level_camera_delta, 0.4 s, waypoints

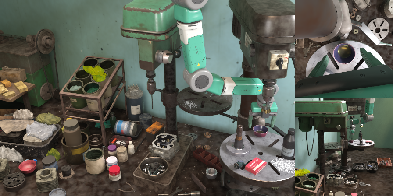R 491 1018 1489, 1 99 14, 100 0 -4, 93. Base. Camera 1479, -3 49 87, 100 5 0

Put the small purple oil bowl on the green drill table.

R499519499500500500500 B500500500
